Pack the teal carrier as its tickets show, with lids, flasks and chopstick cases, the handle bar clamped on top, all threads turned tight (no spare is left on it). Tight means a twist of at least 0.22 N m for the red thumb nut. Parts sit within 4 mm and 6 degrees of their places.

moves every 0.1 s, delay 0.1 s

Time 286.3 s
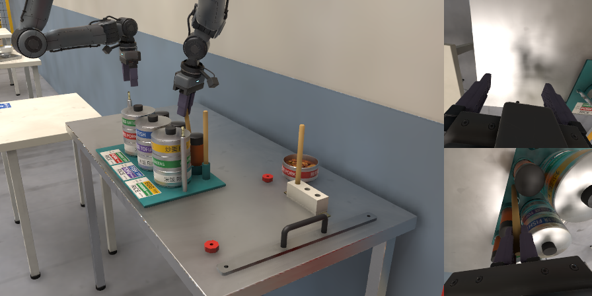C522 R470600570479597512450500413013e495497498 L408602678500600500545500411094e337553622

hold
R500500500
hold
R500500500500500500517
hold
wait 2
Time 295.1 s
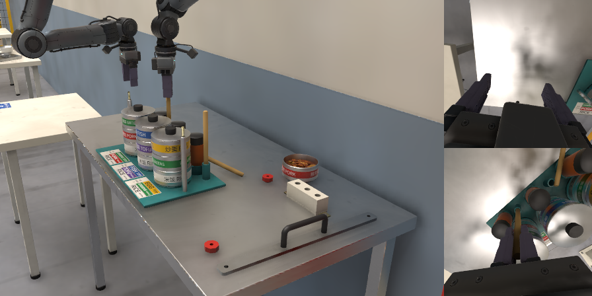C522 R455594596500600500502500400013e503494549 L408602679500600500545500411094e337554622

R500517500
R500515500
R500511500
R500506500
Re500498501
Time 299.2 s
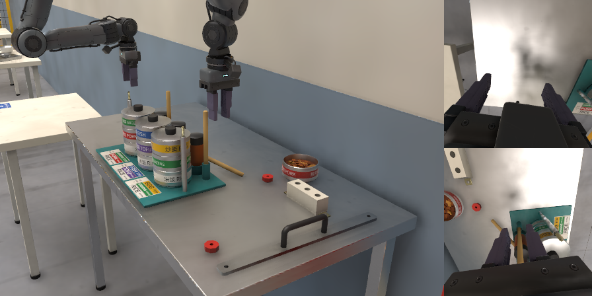C522 R498590522499600500417499444030e474480466 L408602679500600500545500411094e337553622

R506537463500512499500
R505534467500511500500
R503526473500508500500
R502517482500505499500
R501509491500503499500
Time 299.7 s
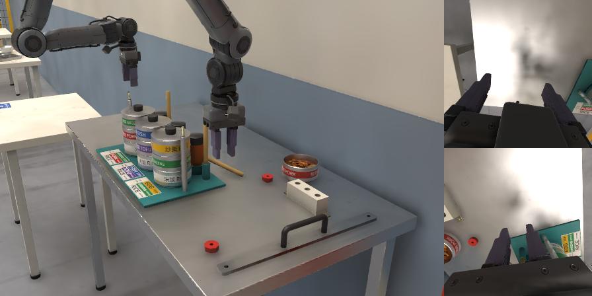C522 R501608504500600500408500461030e471483464 L408602678500600500545500411094e337553622

R501503497500501500500
hold
hold
hold
B507500500
B520501500
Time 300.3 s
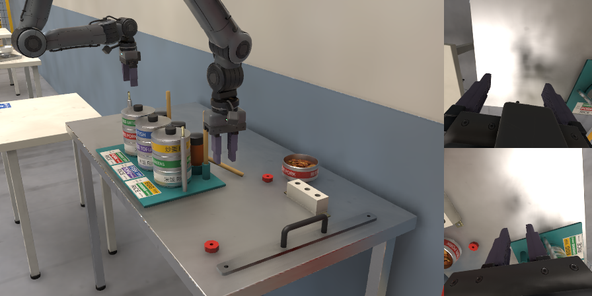C522 R501610502500600500407500462030e471483464 L408602679500600500545500411094e337553622

B535502500
B547502500
B553502500
B552502500
B546502500
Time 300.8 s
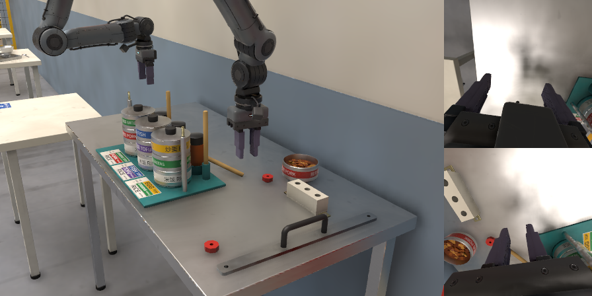C522 R518610512500600500407500462030e488483474 L425602688500600500545500411094e354553632

B535501500
B519501500
hold
hold
hold
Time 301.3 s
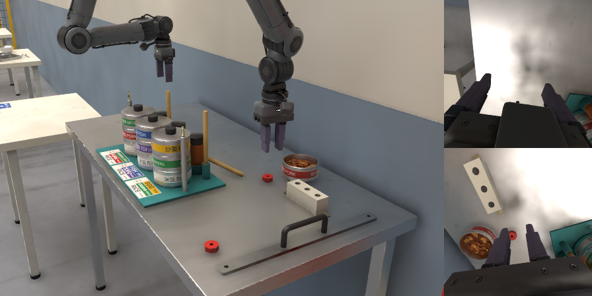C522 R533609520500600500407500462030e502483482 L439602696500600500545500411094e369553640

hold
hold
hold
R501501495500504500500
R503503490500508500500
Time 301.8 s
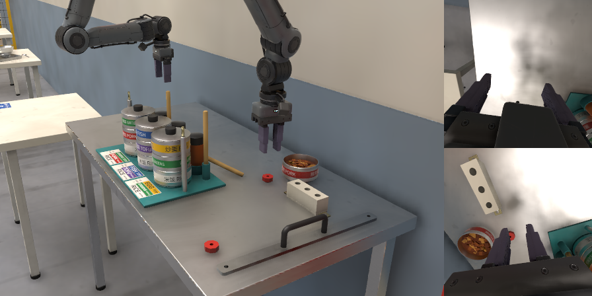C522 R532610520500600500407500462030e501483482 L439602696500600500545500411094e368553640

R504504484500512500500
R506505480500515500505
R507506477500516500500
R507506476500517500509
R506506476500518500500
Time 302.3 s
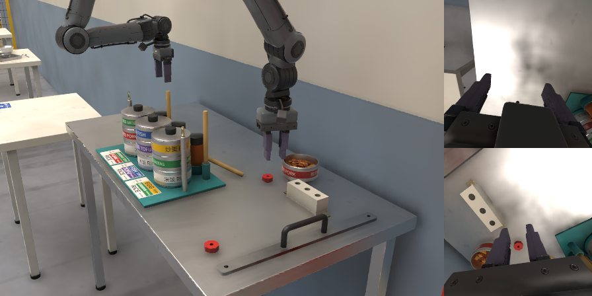C522 R534612511500600500401500485030e500483481 L439602696500600500545500411094e368553640

R507506477500518500512
R507506477500517500500
R507506477500517499503
R506506477500517500500
R506506476500517500500
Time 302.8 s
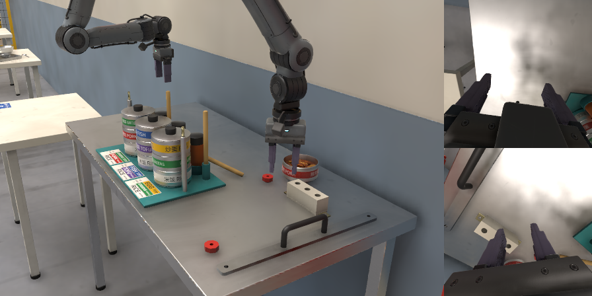C522 R538616498500600500402500519045e499484481 L439602696500600500545500411094e368553640

R507506477499517500500
R506506477499518500500
R507506478500518500500
R506506476500517500500
R507506476500517499500
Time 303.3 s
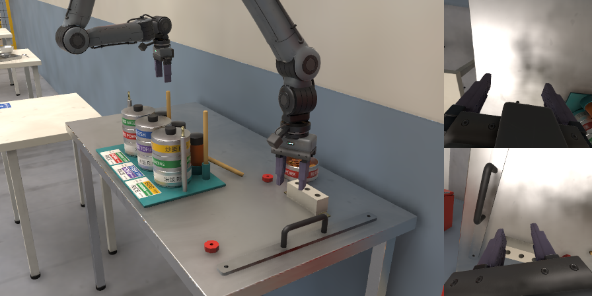C522 R542619485500600500414500551045e501486482 L439602696500600500545500411094e368553640

R506506476500517500500
R506506477500517500500
R507506477500517500500
R506506478500516500500
R506505481500515500500
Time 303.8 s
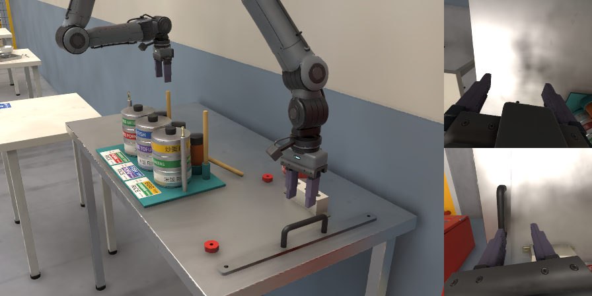C522 R545622471500600500436499577045e504490485 L439602696500600500545500411094e368553640

R504504486499511500500
R503503490499507499500
hold
R500500498500501500500
hold
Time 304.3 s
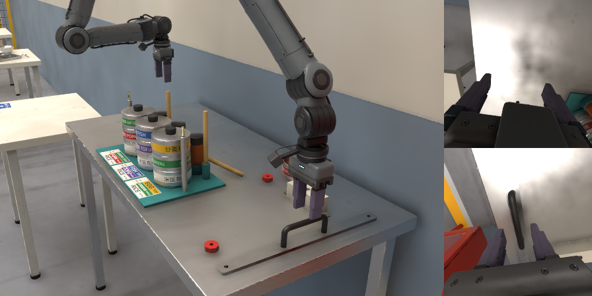C522 R547624464500600500451500587045e505494487 L439602696500600500545500411094e368553640

hold
R499505500
R498510500
R499515500
R500518499
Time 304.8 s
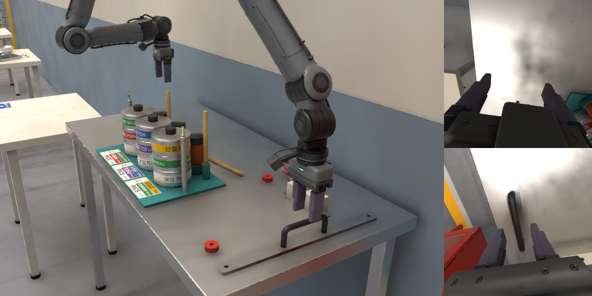C522 R547627464500600500451500587045e506496488 L439602696500600500545500411094e368553640

R500519500
R500518500500500500460
R500513500500500500460
R500508500500500500460
R500504500
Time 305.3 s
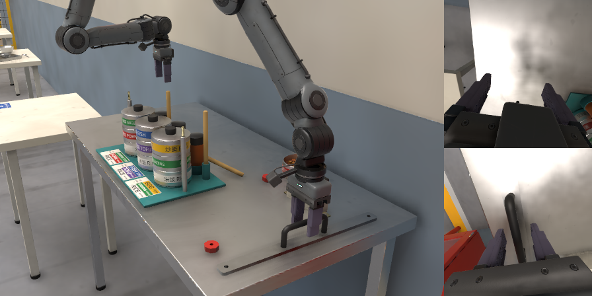C522 R547636464500600500451500587045e507506493 L439602696500600500545500411094e368553640

hold
R500500500500500500469
hold
hold
hold
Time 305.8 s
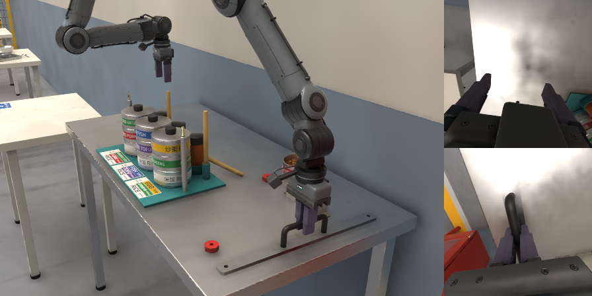C522 R547636464500600500451500587014e507507494 L439602696500600500545500411094e368553640

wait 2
R499493503
R499482507
R499470512
R497463521
R494466531
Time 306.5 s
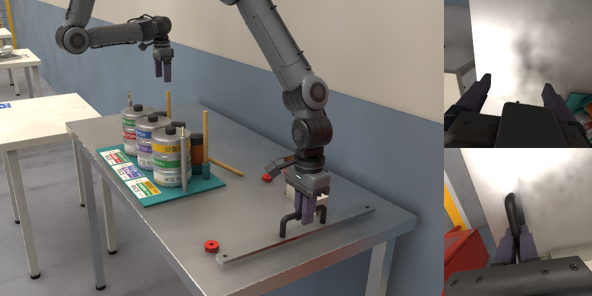C522 R546629467500600500451500587014e506497489 L439602696500600500545500411094e368553640

R493471538
R493476542
R493480543
R493484541
R493486537
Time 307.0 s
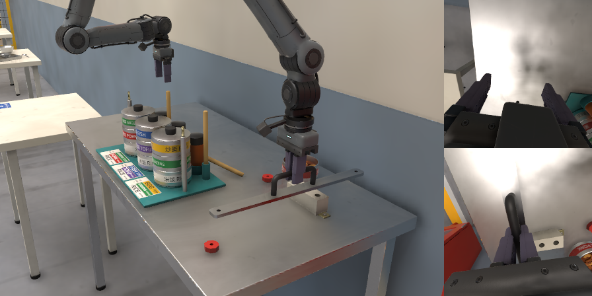C522 R542613490500600500451500587014e498483480 L439602696500600500545500411094e368553640

R495489528
R497493517
R499496508
hold
hold
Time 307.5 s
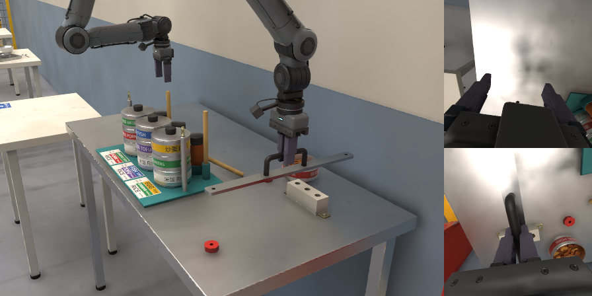C522 R540610501500600500451500587014e497483479 L439602696500600500545500411094e368553640

hold
B497500501
B490501504
B481501507
B471501511
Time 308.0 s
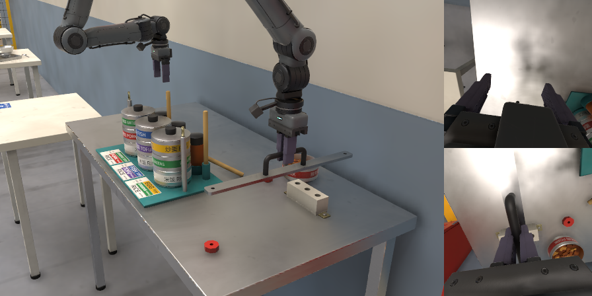C522 R539609501500600500450500587014e496483479 L436602695500600500546500411094e366553639

B461502515
B453502518
B446502521
B441502523
B437502525
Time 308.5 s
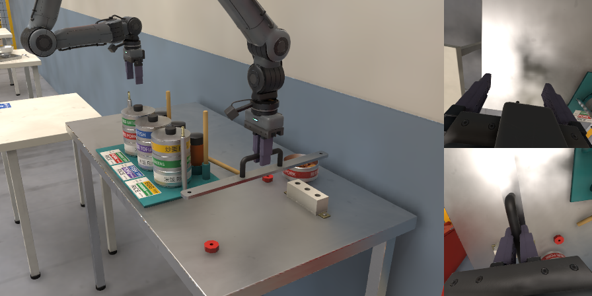C522 R522609499500600500444500583014e483483474 L406602686500600500552500415094e344553626

B435503525
B434503525
B435502525
B437502525
B441502523
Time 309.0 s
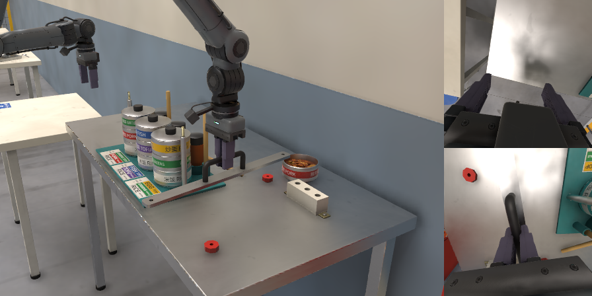C522 R497610493500600500436500577014e459483464 L361602666500600500561500421094e302553598

B447502521
B453502519
B461502515
B470501512
B479501508
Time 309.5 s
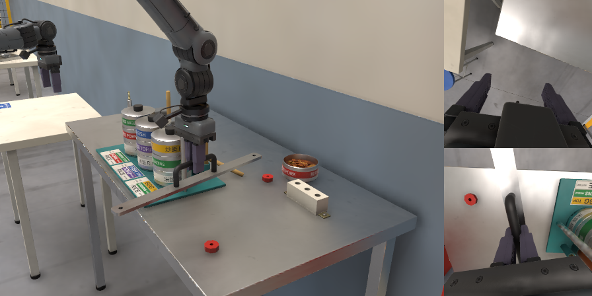C522 R482610488500600500431500573014e447483457 L336602652500600500566500425094e283553582

B489501504
hold
hold
hold
hold
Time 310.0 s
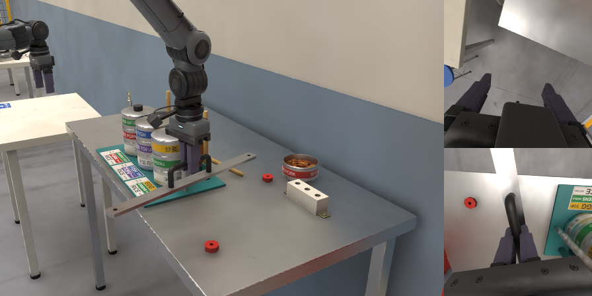C522 R480610488500600500430500572014e444483455 L332602650500600500567500425094e278553578

hold
hold
R500487500
R500474501
R499461504500498500500
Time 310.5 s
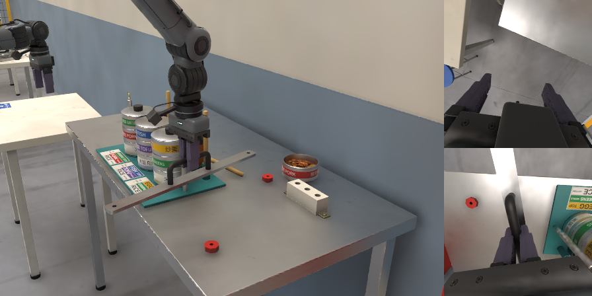C522 R480606488500600500430500572014e444482454 L332602650500600500567500425094e278553578

R497453508500496500500
R495449513500493500500
R493450518500491500500
R492450520500490500500
R491452522501490500500
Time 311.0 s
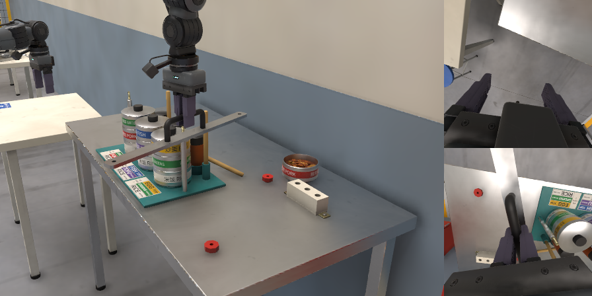C522 R477580495500600500422500563014e435475447 L332602650500600500567500425094e278553578

R489461527501487500500
R486472533500484500500
R485485538500482500500
R484495539500482501500
R484499538500482501500
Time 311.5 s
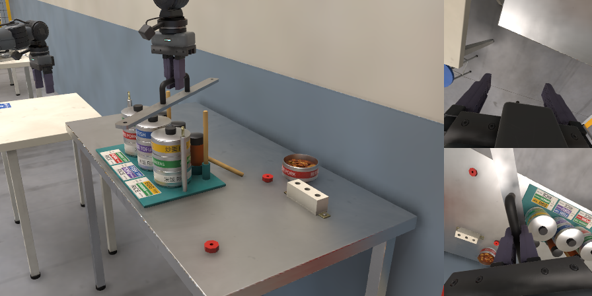C522 R470564512500600500407500538014e438475448 L332602650500600500567500425094e278553578

R484500538500482500500
R484499538501481500500
R484499538501481500500
R484499538500482500500e523506530
R484499539500482500500e523505535
